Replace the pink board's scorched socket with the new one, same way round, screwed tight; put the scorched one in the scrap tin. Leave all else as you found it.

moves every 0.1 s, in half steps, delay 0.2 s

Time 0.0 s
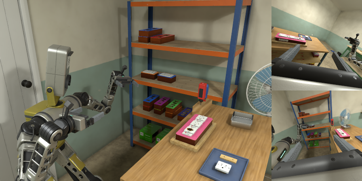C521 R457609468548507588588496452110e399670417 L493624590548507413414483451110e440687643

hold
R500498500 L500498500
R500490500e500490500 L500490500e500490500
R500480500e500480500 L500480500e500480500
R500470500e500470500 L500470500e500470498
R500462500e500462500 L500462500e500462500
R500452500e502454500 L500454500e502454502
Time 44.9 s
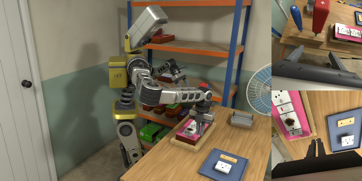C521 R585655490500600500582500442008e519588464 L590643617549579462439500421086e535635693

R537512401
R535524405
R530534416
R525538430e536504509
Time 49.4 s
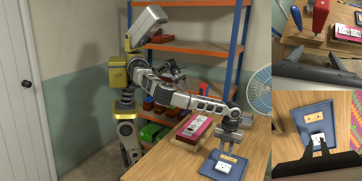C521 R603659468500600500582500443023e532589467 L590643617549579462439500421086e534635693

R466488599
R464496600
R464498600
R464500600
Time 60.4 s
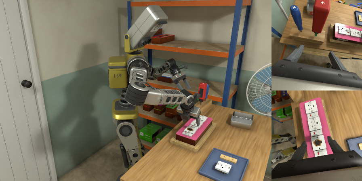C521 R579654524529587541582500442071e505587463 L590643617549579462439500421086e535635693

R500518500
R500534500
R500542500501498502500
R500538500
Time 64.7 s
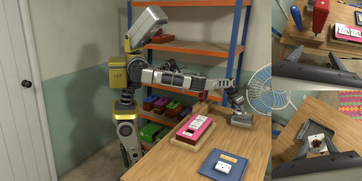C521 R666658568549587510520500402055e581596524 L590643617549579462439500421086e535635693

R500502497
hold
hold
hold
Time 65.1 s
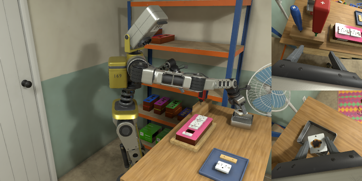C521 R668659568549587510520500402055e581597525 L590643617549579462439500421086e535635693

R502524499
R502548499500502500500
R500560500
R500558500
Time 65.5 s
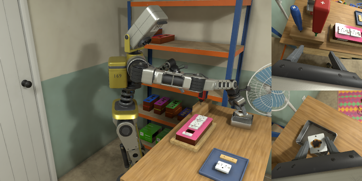C521 R668664568549587510519500402055e581600526 L590643617549579462439500421086e535635693

R502546499
R500530500
R500514500
hold
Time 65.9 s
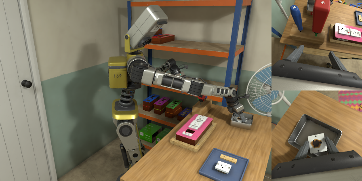C521 R668674568549587510519500402055e580605530 L590643617549579462439500421086e535635693

R500500500
hold
R500500500500500500510
R500500500500500500509
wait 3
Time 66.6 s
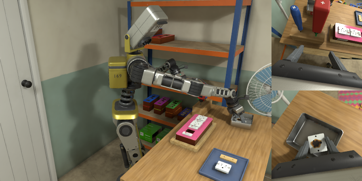C521 R668674568549587510519500402055e580605530 L590643617549579462439500421086e535635693

hold
R500496500
R500474500
R502446499
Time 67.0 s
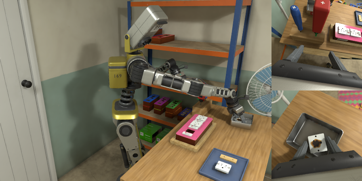C521 R668674568549587510519500402064e580605530 L590643617549579462439500421086e535635693

R498420494
R491414484
R473442456499504506500
R455482424498508511503
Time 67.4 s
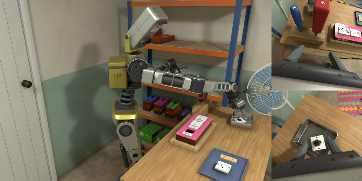C521 R667659566549586509519500402064e581597523 L590643617549579462439500421086e535635693

R446502406499512516500
R442504404499512516500
R442504406499512516500
R443504405499514516500e462484431
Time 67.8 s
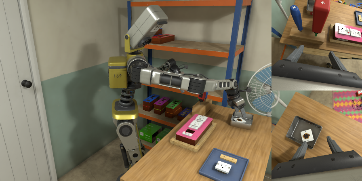C521 R657657549542591505511500401067e575593506 L590643617549579462439500421086e535635693

R442504404499514516500
R442502404499514516503
R442504406502516516500
R445502407502518516500
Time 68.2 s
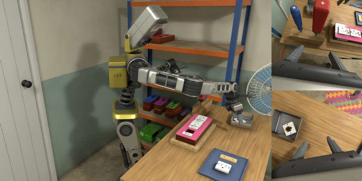C521 R644657528532595501501501400070e566591491 L590643617549579462439500421086e534635693

R442502406502518516500
R442500406502520516500
R443500408502522516500
R445502407502524516500
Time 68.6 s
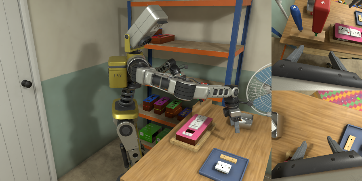C521 R632658508522598499487502401070e555590480 L590643617549579462439500421086e534635693

R445502407502524516500
R442502406502522516500
R443500408503522515500
R443500408502522513500
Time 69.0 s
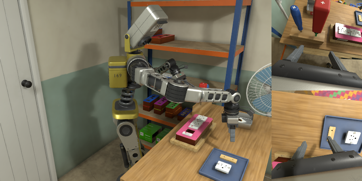C521 R620658489510599498471501404070e545589473 L590643617549579462439500421086e534635693

R444502410503522510500
R447504410504522509500
R454514423502522506500
R464524440501522504500
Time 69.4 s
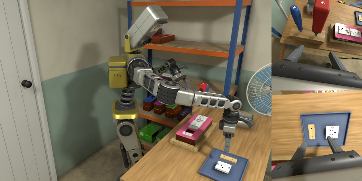C521 R608658469502600500455501411070e536589469 L590643617549579462439500421086e534635693

R476524460501518502500
R486518473500514500500
R493510488
hold
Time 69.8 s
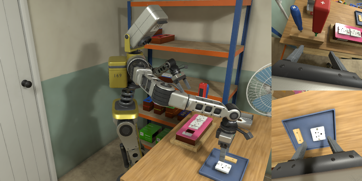C521 R602663460500600501444501417070e532590467 L590643617549579462439500421086e534635693

hold
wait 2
R503518498
R505538496
R505548496498500501500
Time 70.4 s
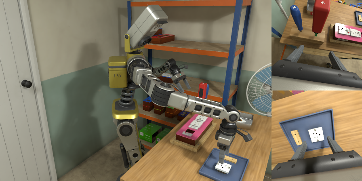C521 R602663459500600500443500418070e533590467 L590643617549579462439500421086e534635693

R503544498
R502534499e516504505
R502524499
R502512499
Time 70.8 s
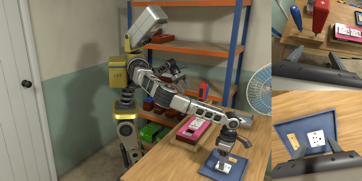C521 R602673459499600500443499418070e536592469 L590643617549579462439500421086e534635693

hold
hold
R500500500500500500460
R500500500500500500460
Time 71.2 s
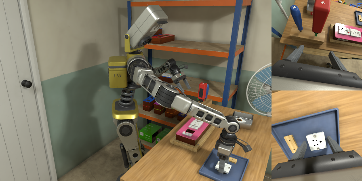C521 R603675458500600500443499418070e537592469 L590643617549579462439500421086e535635693

R500500500500500500460
R500500500500500500490
R500500500500500500490
R500500500500500500490
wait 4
R500476500
R498452504500496500500
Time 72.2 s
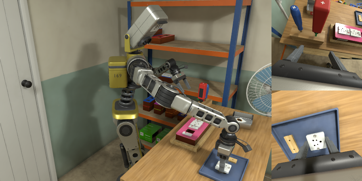C521 R603675458500600500443499418055e537592469 L590643617549579462439500421086e535635693

R492436520500478500500
R485430541500458500500
R478432561500442500500
R472442577501432502500
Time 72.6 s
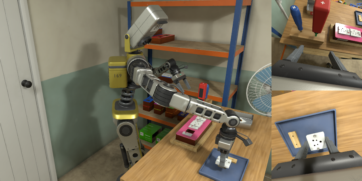C521 R602665461500600499452499412055e531589467 L590643617549579462439500421086e535635693

R468462588501428502500
R465480595501432502500
R462492597501436502500
R461498600501438502500
